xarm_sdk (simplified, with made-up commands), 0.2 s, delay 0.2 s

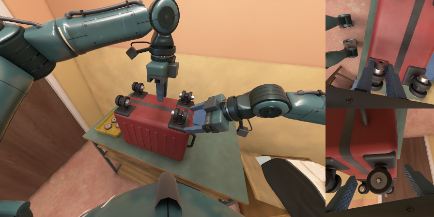R 395 -91 305, 36 65 -67, -93 32 -19, 88. L 428 16 381, 1 1 -100, 95 -31 0, 22. Base. Head 2 41. Camera 114 3 591, 76 3 -65, 3 -100 0
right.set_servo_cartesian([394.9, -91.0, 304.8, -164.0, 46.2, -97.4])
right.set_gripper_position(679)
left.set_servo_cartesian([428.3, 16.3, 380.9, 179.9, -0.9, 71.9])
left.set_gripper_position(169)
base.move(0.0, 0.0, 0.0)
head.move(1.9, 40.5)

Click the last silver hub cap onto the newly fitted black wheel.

right.set_servo_cartesian([399.4, -90.0, 294.1, -168.5, 63.0, -99.3])
left.set_servo_cartesian([406.7, -70.4, 358.2, 179.7, -0.4, 71.9])
left.set_gripper_position(3)
